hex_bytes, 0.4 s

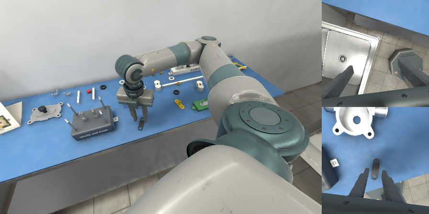R -91 484 342, 1 100 0, 99 -1 -13, 37. L -616 220 -124, 0 100 0, 72 0 70, 128. Base. Head -44 49. Camera 527, 0 76 65, 100 0 0

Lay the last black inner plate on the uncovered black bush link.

7F8801919800800800B66800800800800800800000800800800800800
